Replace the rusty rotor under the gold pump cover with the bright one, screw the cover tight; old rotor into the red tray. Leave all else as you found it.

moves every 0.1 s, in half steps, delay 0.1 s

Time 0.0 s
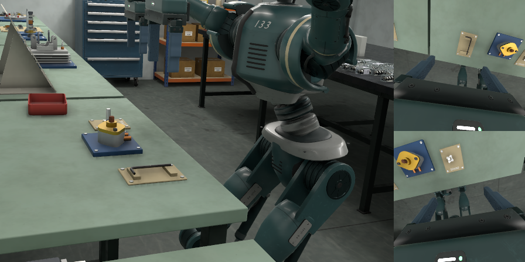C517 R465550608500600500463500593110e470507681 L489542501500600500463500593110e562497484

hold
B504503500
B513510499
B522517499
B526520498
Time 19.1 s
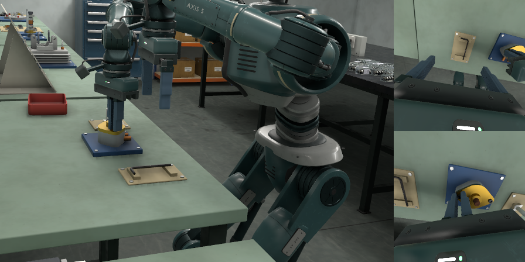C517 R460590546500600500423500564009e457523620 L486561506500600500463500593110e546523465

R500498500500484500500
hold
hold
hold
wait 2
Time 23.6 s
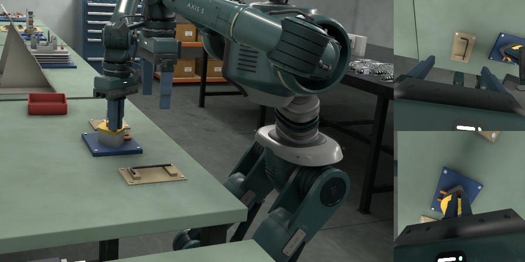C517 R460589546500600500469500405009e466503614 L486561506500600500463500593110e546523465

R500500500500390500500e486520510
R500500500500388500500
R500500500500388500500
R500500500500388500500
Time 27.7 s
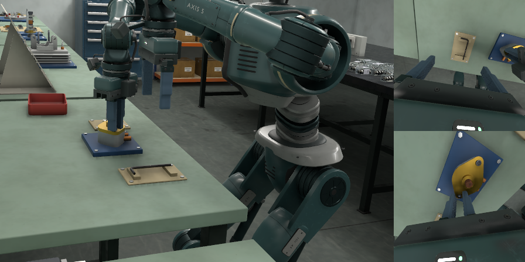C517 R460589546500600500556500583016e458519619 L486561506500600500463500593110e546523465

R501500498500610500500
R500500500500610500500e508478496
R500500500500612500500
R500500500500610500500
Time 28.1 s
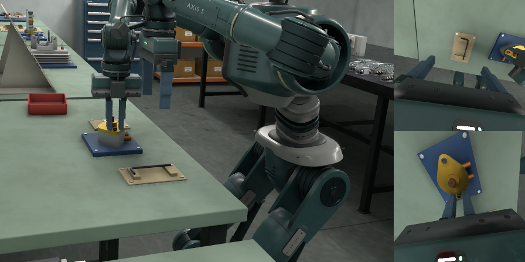C517 R460589546501600501599499514016e460515618 L486561506500600500463500593110e546523465

R500500500499610502500
R500500500499612502500
R500498500500612500500
R500500500498612499500e513474492
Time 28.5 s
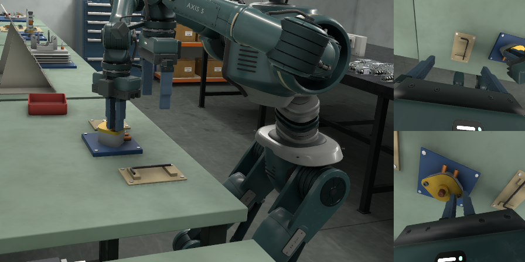C517 R460589546500600500570500429016e462510617 L486561506500600500463500593110e546523465

R500500500500610500500
R502500501500610500500
R500500500500612500500
R500500500500612500500
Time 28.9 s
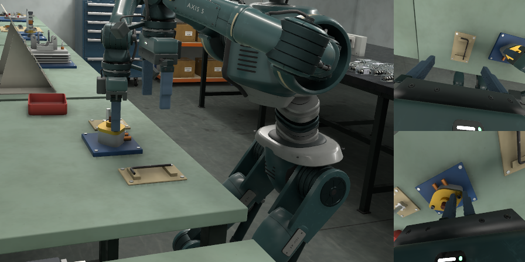C517 R460589546500600500495500400016e465505615 L486561506500600500463500593110e546523465

R500500500500610500500
R500500500500610500500
R499500502500608500500
R500500500500598500500
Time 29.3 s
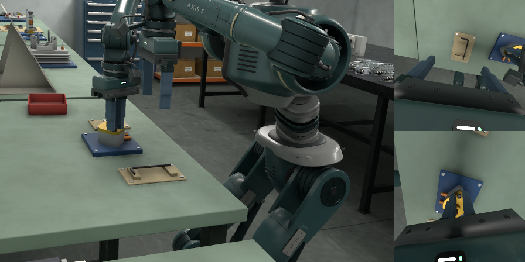C517 R460589546500600500430500429016e468501613 L486561506500600500463500593110e546523465

R500500500500574500484
R500500500500514500500
R500500500500452500500
R500498500500414500500
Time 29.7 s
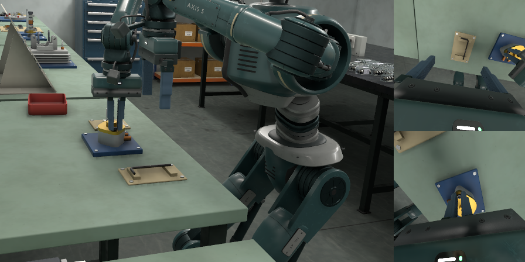C517 R460589546500600500405500469009e471498611 L486561506500600500463500593110e546523465

R500498500500396500500
R500498500500390500500e483520513
R500498500500388500500
R500498500500388500500
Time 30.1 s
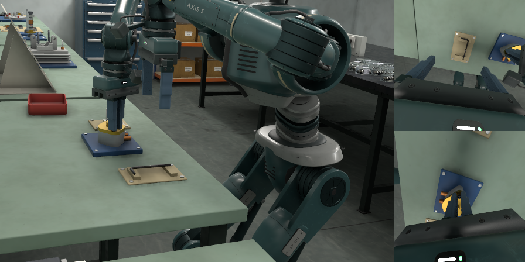C517 R460589546500600500458500409009e466504614 L486561506500600500463500593110e546524465

R500498500500388500500
R500498500500388500500
R500498500500388500500
R500498500500390500500
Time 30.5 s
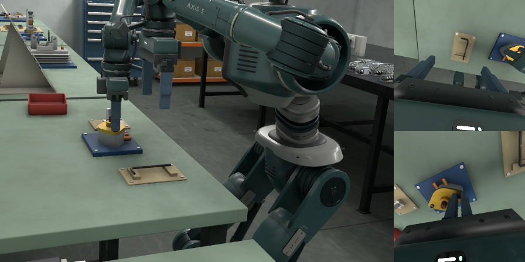C517 R460589547500600500540500408009e462509617 L486561506500600500463500593110e546523465

R500498500500388500500e492516504
R500498500500390500500
R500498500500388500500
R500498500500388500500
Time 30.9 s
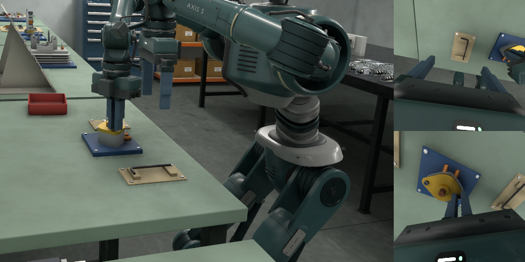C517 R460589547500600500591500458009e461512618 L486561506500600500463500593110e546524465

R500498500500390500500
R500498500500390500500
R500498500500390500500e496512501
R500498500500390500500
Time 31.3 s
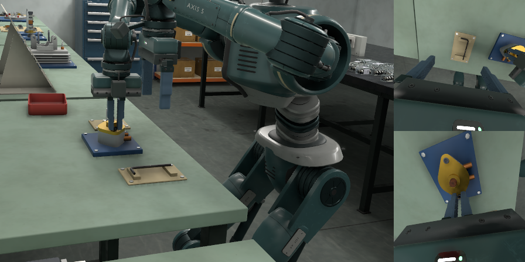C517 R460589547500600500592500539009e459517619 L486561506500600500463500593110e546524465

R500498500500390500500
R500498500502388501500
R502498501502388501500
R502498501500390500500
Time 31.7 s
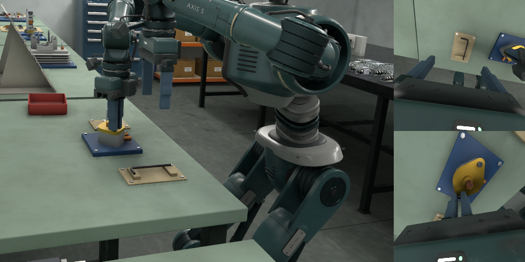C517 R460589547500600500533500594009e458520619 L486561506500600500463500593110e546523465

R502498501501390498500e498508499
R502498501501388498500
R500498500500390500500
R500498500500402500500
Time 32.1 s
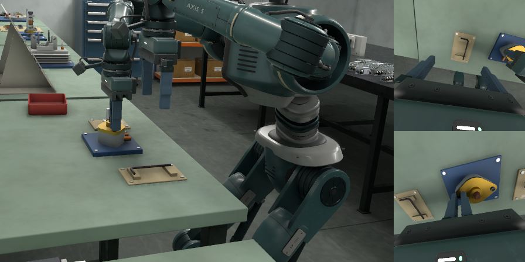C517 R460589546500600500444500583009e457523620 L486561506500600500463500593110e546523465

R500498500500422500500
R500498500500454500500
hold
hold
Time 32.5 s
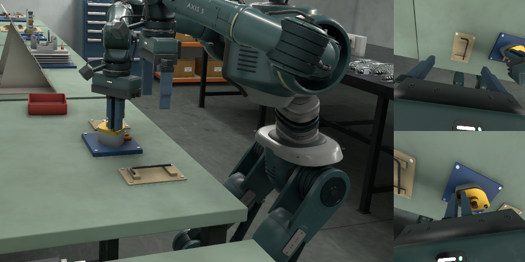C517 R460589546500600500413500549009e457525620 L486561506500600500463500593110e546523465

R500498500500500500500
hold
R500498500500504500510
R500498500500530500507
R502498501500560500500e503486497
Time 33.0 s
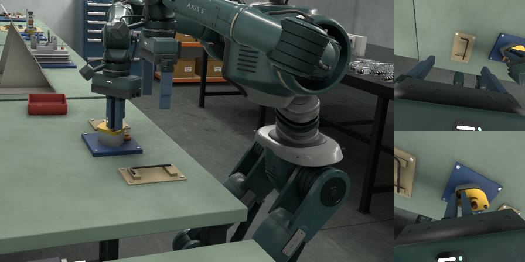C517 R460589546500600500414500551015e457525620 L486561506500600500463500593110e546523465

R502502501500584500500
R500500500500596500500
R500500500500602500500
R500500500500604500500
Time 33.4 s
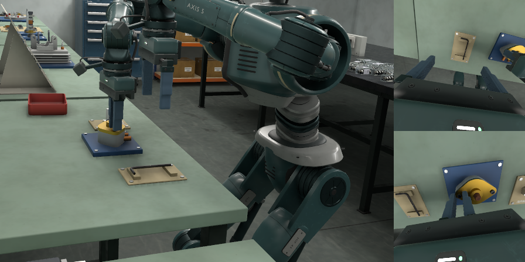C517 R460589546500600500461500592016e457522620 L486561506500600500463500593110e546524465

R500500500500602500500
R500500500500602500500e505482498
R500500500500604500500
R500500500500602500500
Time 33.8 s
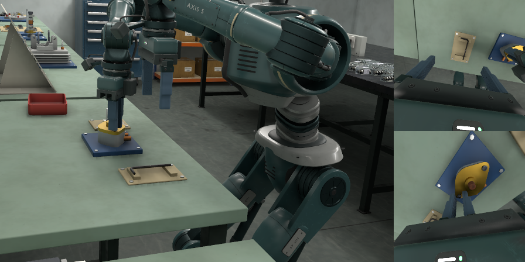C517 R460589547500600501537499593016e458520619 L486561506500600500463500593110e546524465

R500500500500602500500
R500500500500604500500
R500500500500604500500
R500500500500602500500
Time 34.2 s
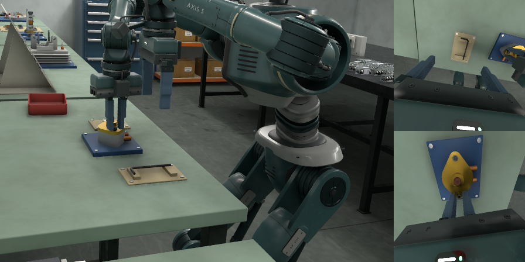C517 R460589546500600501591499541016e459517619 L486561506500600500463500593110e546524465

R500500500500602500500e508478496
R500500500499604502500
R500500500499604502500
R500500500500602500500
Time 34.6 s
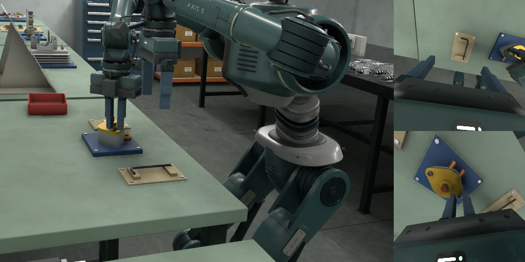C517 R460589547500600500594500465016e460513618 L486561506500600500463500593110e546523465

R500500500500602500500
R500500500500604500500
R500500500500602500500
R500500500500602500500e514476490
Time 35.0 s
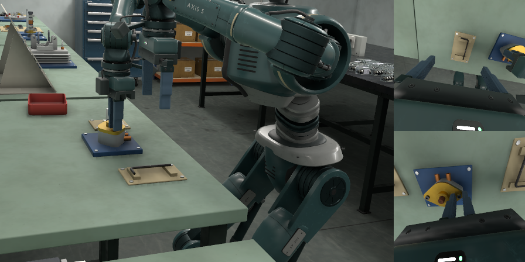C517 R460589547501600500535500406016e462509617 L486561506500600500463500593110e546523465

R500500500499604502500
R500498500499600502500
R500500500500588500500
R500500500500568500484
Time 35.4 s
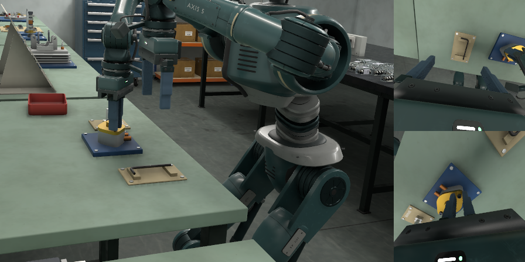C517 R460589546500600500470500405016e465504615 L486561506500600500463500593110e546523465

R500500500500514500500
R500500500500456500500
R500500500501420498500
R500500500501402498500
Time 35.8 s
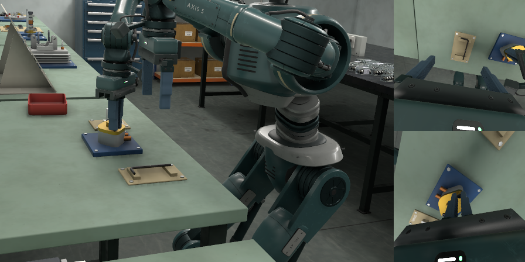C517 R460589546500600500473500404009e465504615 L486561506500600500463500593110e546523465

R500500500500396500500
R500500500500398500500
R500500500500398500500e492516506
R500500500500396500500
